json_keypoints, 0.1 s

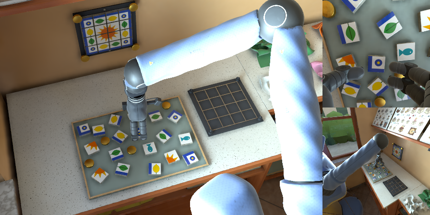R 714 36 59, 0 0 -100, -98 20 0, 45, tips 0 -35 159, 15 33 160, -15 33 160. Base. Camera -117 233 1358, 55 -19 -81, -31 -95 1
{"arm": {"points": [713.9, 35.5, 178.8, 746.4, 29.4, 58.9, 682.5, 42.4, 58.6], "thumb": [0.0, -34.5, 158.8], "index": [15.2, 33.2, 160.1], "middle": [-15.2, 33.1, 160.1]}, "base": [0.0, 0.0, 0.000]}

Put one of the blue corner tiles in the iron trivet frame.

{"arm": {"points": [714.0, 35.0, 176.6, 746.3, 29.0, 56.7, 682.7, 42.0, 56.5], "thumb": [0.0, -34.2, 158.3], "index": [15.2, 33.5, 160.2], "middle": [-15.2, 33.5, 160.2]}}
